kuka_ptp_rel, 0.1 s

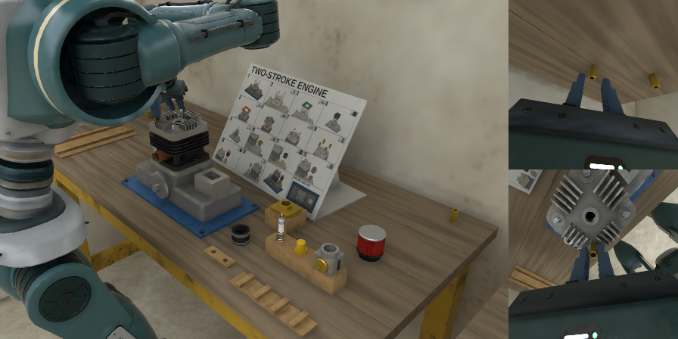R joints 92 -4 -95 99 91 -85 139, 312 105 225, 1 -1 -100, -59 -81 0, 15. L joints 68 48 -94 56 -114 44 49, 614 471 58, 42 21 -88, -46 89 -1, 29. Torso joints 438. Base. Camera -237 -821 619, 61 65 -46, 73 -69 0

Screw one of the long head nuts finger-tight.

R: GRIP(0.2)
